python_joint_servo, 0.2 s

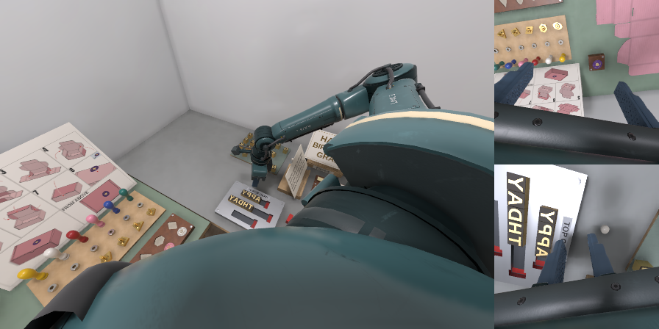R joints 87 73 -122 118 -108 55 2, 352 -321 68, 7 8 -99, 74 -67 0, 30. L joints -28 123 35 93 119 -91 21, 433 392 400, 0 0 -100, 0 100 0, 110. Torso joints 468. Base. Head -41 49. Camera 88 -51 593, 49 -43 -76, -66 -75 0
right.servo_j([1.526, 1.277, -2.124, 2.054, -1.891, 0.955, 0.034])
right.gripper.move(0.030)
left.servo_j([-0.481, 2.143, 0.609, 1.630, 2.074, -1.589, 0.368])
left.gripper.move(0.110)
torso.move(0.468)
base.move(0.000, 0.000, 0.000)
head.move(-0.716, 0.856)

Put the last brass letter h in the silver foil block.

right.servo_j([1.550, 1.190, -2.093, 1.835, -1.686, 0.989, -0.581])
